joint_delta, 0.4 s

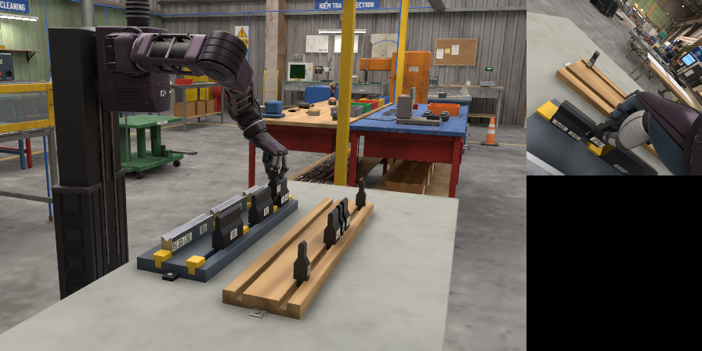R joints 92 33 -123 125 39 -82 124, 442 -100 116, -1 0 -100, 95 -31 -1, 7, tips 13 29 104, 20 48 105, 6 49 105, -9 36 47, -18 35 43. Torso joints 772. Base. Camera 542 -1367 404, -10 97 -22, 99 11 2

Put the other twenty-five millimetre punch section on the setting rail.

R498489497495496499509493t502515495i498493497m499493496r500499501l500500500 B500500500
